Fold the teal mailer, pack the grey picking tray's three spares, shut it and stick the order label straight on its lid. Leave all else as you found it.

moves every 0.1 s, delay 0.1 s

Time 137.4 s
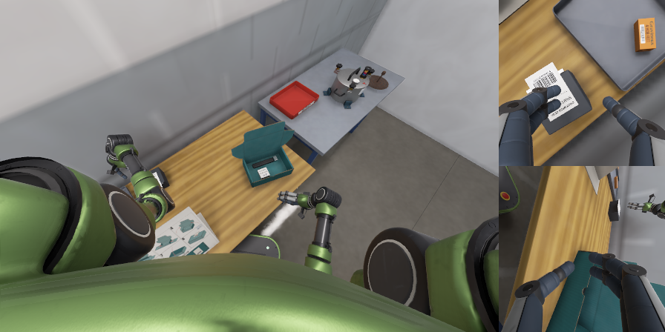C563 R543708310418550528453413516021t500480646i512518647m488518647e550653217 L344703334504596474401507508061t500540645i512461646m488461647e417645282

L450514452518496500500
L451512449519494503500
L452511448519494504500
L451511448519493504500
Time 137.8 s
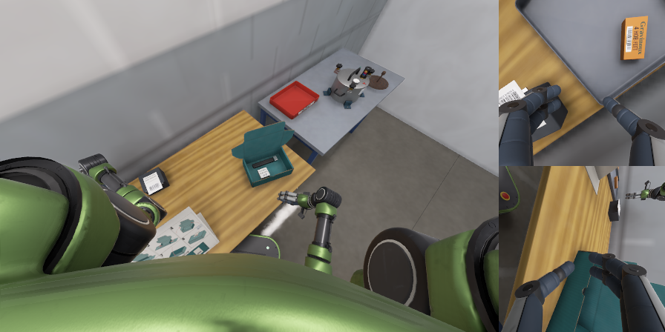C563 R543708310418550528453413516021t500480646i512518647m488518647e550653217 L327709319506600494400506505061t500540645i512461646m488461647e413646273

L452511448519493504500
L451511448519493504500
L453510449519494504500
L466507462514495504500
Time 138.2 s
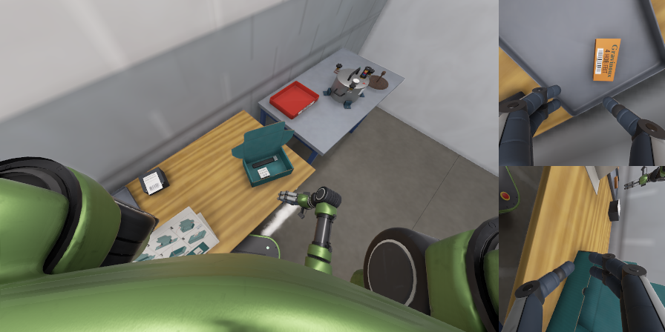C563 R543708310418550528453413516021t500480646i512518647m488518647e550653217 L311713303502599516400502498061t500540645i512461646m488461647e407645264

L482503478
L494500492
hold
hold
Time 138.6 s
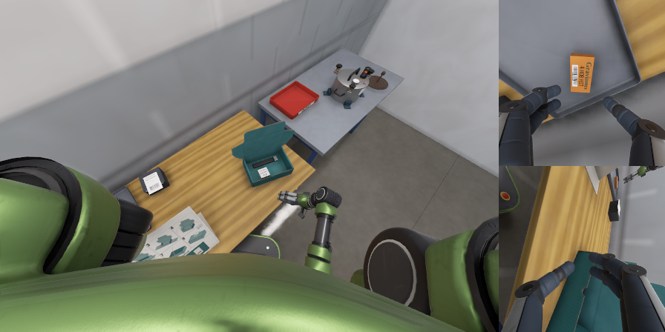C563 R543708310418550528453413516021t500480646i512518647m488518647e551653217 L304715296499597526400500495061t500540645i512461646m488461647e405644262

hold
hold
L501499499
L502499499
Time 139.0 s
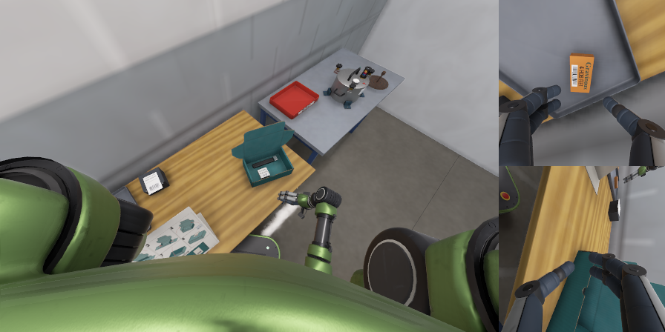C563 R543708310418550528453413516021t500480646i512518647m488518647e550653217 L304715296499597526400500495061t500540645i512461646m488461647e404644262

hold
hold
L502498500
hold
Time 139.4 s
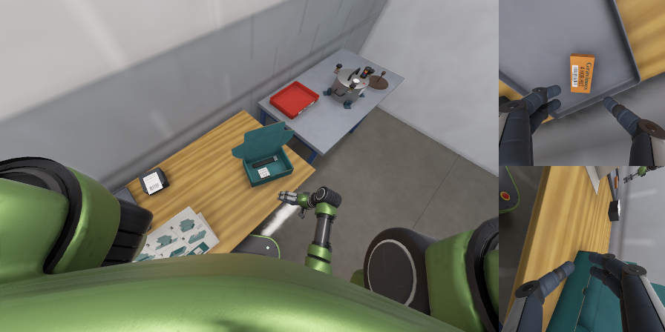C563 R543708310418550528453413516021t500480646i512518647m488518647e550653217 L304715296499597525400500495061t500540645i512461646m488461647e405644262

hold
hold
L502516498500499500500
L503532498500497500500
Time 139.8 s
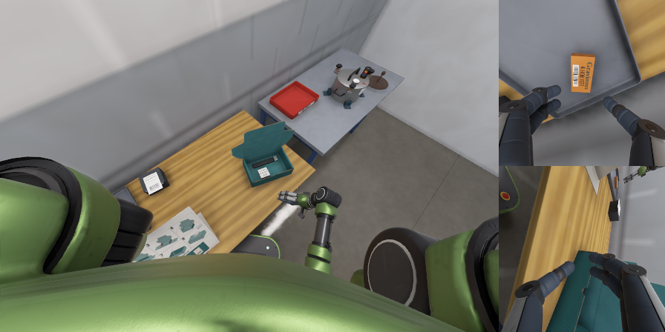C563 R543708310418550528453413516021t500480646i512518647m488518647e550653217 L304715296498597525400500495061t500540645i512461646m488461647e405644262

L504542498t500496500i500503500m500503500
L503541499t500497500
L502534499t500497500
L501525499t500500501i500501500m500501500
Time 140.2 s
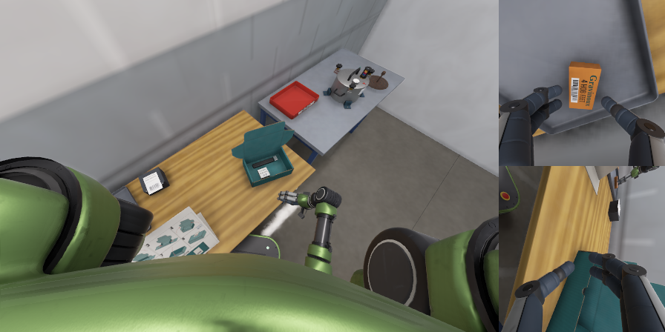C563 R543708310418550528453413516021t500480646i512518647m488518647e551653217 L305729296498597525400500492056t500537645i512464646m488464647e401642263

L501515499
hold
Lt500499500
Lt500495500i500504500m500504500
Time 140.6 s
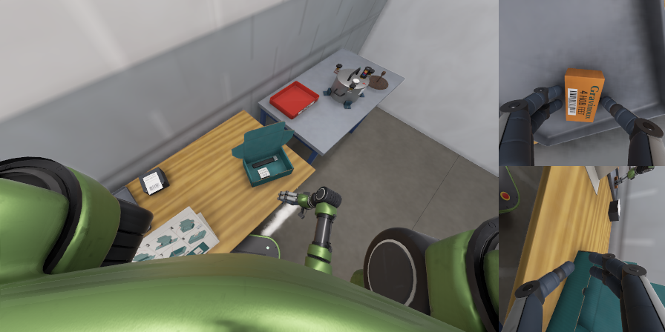C563 R543708310418550528453413516021t500480646i512518647m488518647e550653217 L305733296498597525400500492056t500537646i512464646m488464647e398640264

Li500510500m500510500
Lt500495500i500506501m500505500
Lt500494500m500505500
Lt500494500i500505500m500504500
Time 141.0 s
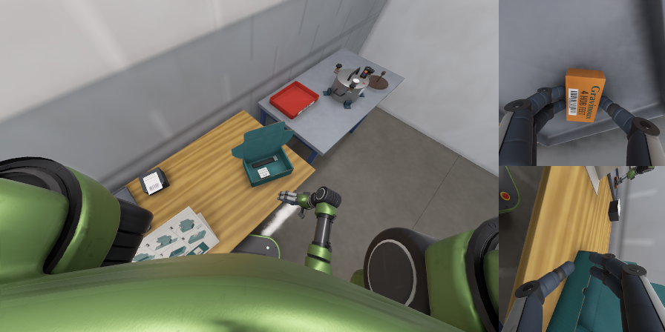C563 R543708310418550528453413516021t500480646i512518647m488518647e550653217 L305733296498597525400500492045t500531646i512468647m488470647e398640264

L501501499
Lt500497499i500503499m500503499
Lt500494498i500505499m500506498
Lt500490497i500507499m500509498
hold
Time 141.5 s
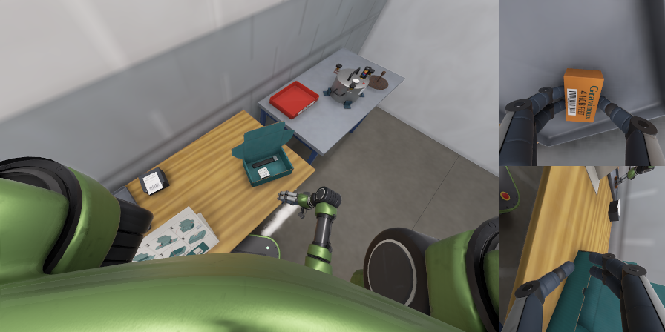C563 R543708310418550528453413516021t500480646i512518647m488518647e550653217 L305733296498597525400500492041t500529645i512470646m488471646e398640264

Li500508499m500509498
hold
Lt500491498i500507499
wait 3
R516501513 L500477499
R531501526 L500454500
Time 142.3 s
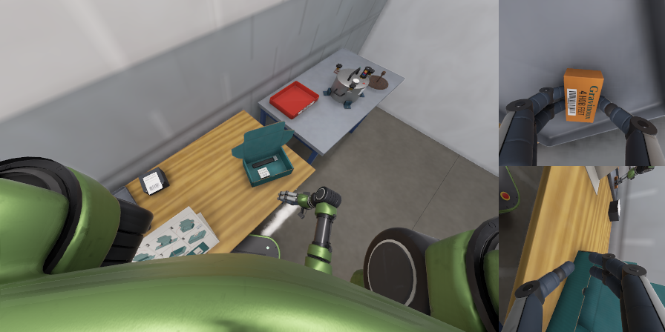C563 R543708310418550528453413516021t500480646i512518647m488518647e551654218 L305733296498597525400500492040t500528645i512471646m488471646e399641264

R545500535 L501435501500500500500
R548499535 L506430505498501499500
R536498524 L518438515493502495500
R520498513 L529448527488502491500
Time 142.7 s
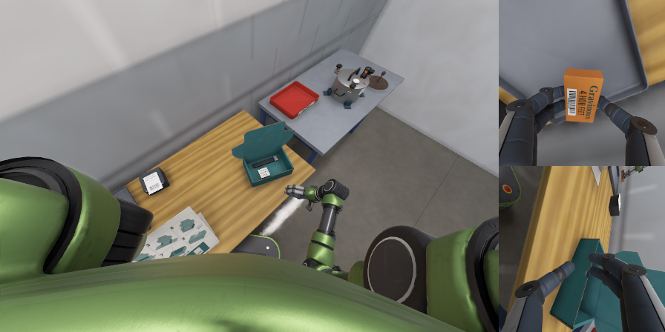C563 R557708321418550528453413516021t500480646i512518647m488518647e556656233 L305713296499597524400500493040t500528645i512471646m488471646e407645263

R506499503 L539458534483501489500
L544462537480499489500
L548462536478497491500
L550461535478494493500
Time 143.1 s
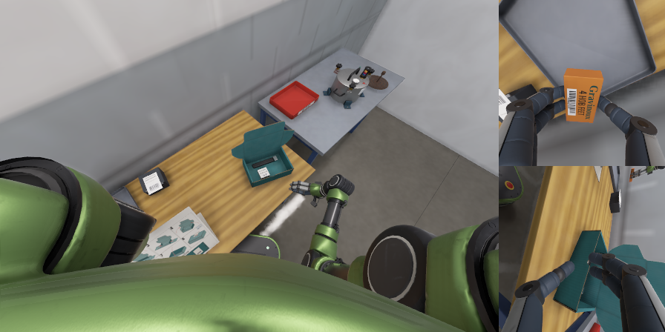C563 R559708323418550528453413516021t500480646i512518647m488518647e557656234 L318699307510599505401510492040t500528645i512471646m488471646e409645270

L552461535479492496500
L552461535481491498500
L553464537484491500500
L553468538486492502500
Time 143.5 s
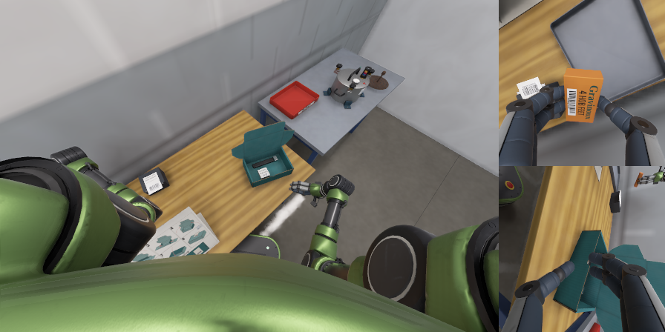C563 R559708322418550528453413516021t500480646i512518647m488518647e556656234 L335687318514598483402511481040t500528645i512471646m488471646e412644280

L554473540489494504500
L555476541491496505500
L557479541493498506500
L558482541494499506500
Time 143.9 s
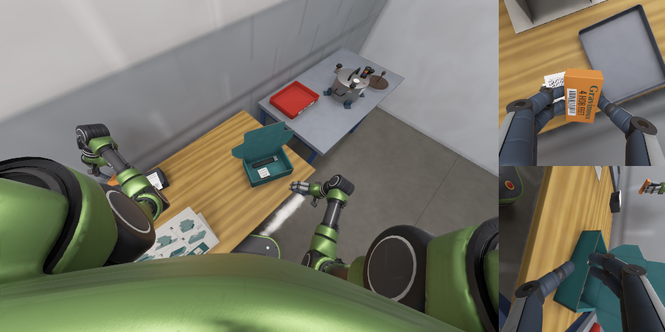C563 R559708322418550528453413516021t500480646i512518647m488518647e556656234 L353678331511595472404503474040t500528645i512471646m488471646e419643288

L559485540496500506500
L559488539497502507500
L560491538498504507500
L562493536499506507500
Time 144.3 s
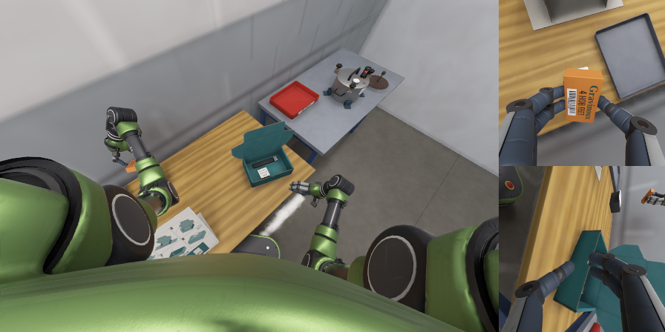C563 R559708322418550528453413516021t500480646i512518647m488518647e556656234 L372673344503594467403494475040t500528645i512471646m488471646e427643293

L563495534500507507500
L564497532501508507500
L565499530502510507500
L566501528503511506500
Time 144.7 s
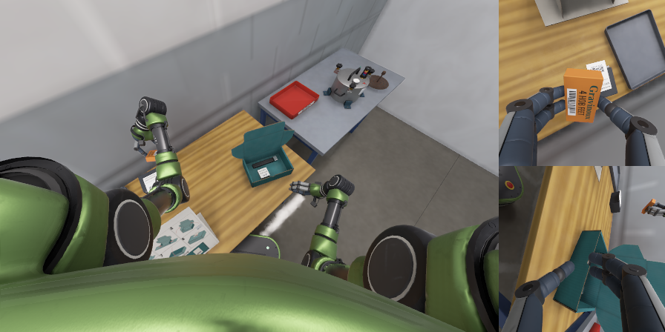C563 R559708322418550528453413516021t500480646i512518647m488518647e556656234 L392672356492594467403485483040t500528645i512471646m488471646e437643297

L567502525503512506500
L568504522504512505500
L569506517505513505500
L569508511507514505500
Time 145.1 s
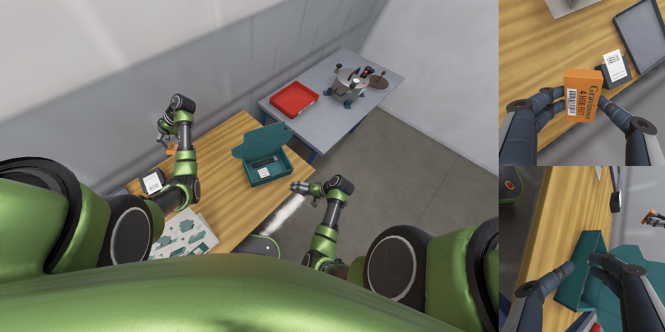C563 R559708322418550528453413516021t500480646i512518647m488518647e556656234 L414673365481594473402479496040t500528645i512471646m488471646e447644296

L568513501509514503500
L563517490511513501500
L540523472514510497500
L513526457517506493500
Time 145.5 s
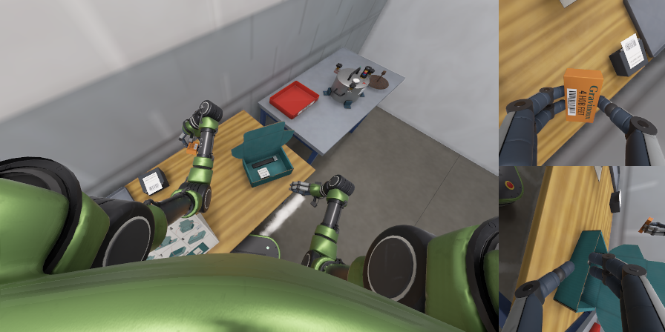C563 R559708322418550528453413516021t500480646i512518647m488518647e556656233 L436678365473595486404474509040t500528645i512471646m488471646e454649286

L487522445517501490500
L471514440516497488500
L467502437516493487500
L469493435516491488500
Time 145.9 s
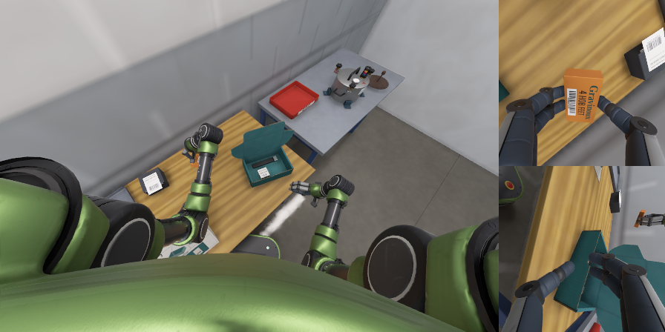C563 R559708322418550528453413516021t500480646i512518647m488518647e556656234 L433685349484599506401484506040t500528645i512471646m488471646e449655259

L472487434516491488500
L475485437515491489500
L482488454511494493500
hold
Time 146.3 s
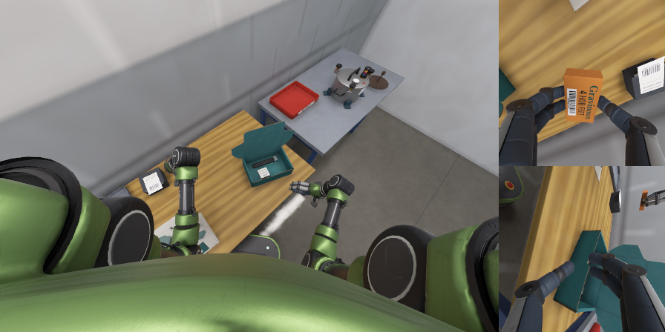C563 R559708323418550528453413516021t500480646i512518647m488518647e556656234 L424681329497597523400498494040t500528645i512471646m488471646e450654233

L497497491502499499500
hold
hold
hold
